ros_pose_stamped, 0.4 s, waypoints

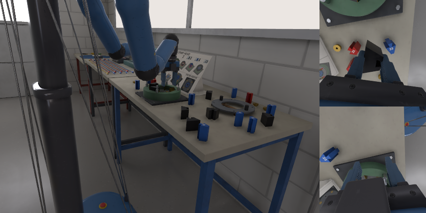R 464 47 137, 0 0 -100, -98 19 0, 56. L 551 427 155, 0 1 -100, -89 46 1, 37. Base. Camera -223 -827 402, 55 76 -34, 82 -57 4
right_pose: {position: {x: 0.4644, y: 0.0472, z: 0.1366}, orientation: {x: -0.635, y: 0.773, z: 0.000, w: 0.003}}
right_gripper: {position: 0.0564}
left_pose: {position: {x: 0.5513, y: 0.4271, z: 0.1555}, orientation: {x: -0.520, y: 0.854, z: 0.003, w: 0.000}}
left_gripper: {position: 0.0374}
base: {forward: 0.0000, left: 0.0000, turn_left: 0.000}

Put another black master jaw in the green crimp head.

right_pose: {position: {x: 0.4477, y: -0.0737, z: 0.1087}, orientation: {x: -0.483, y: 0.876, z: -0.001, w: -0.002}}
left_pose: {position: {x: 0.5832, y: 0.3125, z: 0.1729}, orientation: {x: -0.693, y: 0.721, z: -0.002, w: 0.007}}
left_gripper: {position: 0.0264}
base: {forward: -0.0001, left: 0.0000, turn_left: 0.000}
